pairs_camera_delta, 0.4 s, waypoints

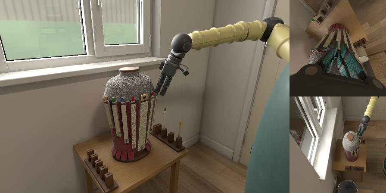R 76 -30 843, -35 84 41, -33 30 -90, 11. Base. Camera 627, 0 -94 -35

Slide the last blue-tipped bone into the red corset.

position x=+0 y=+1 z=+1 rotation rx=+0.0 ry=+0.2 rz=-0.5 grip=+10 | base forward=+0 left=+0 turn_left=+0.0
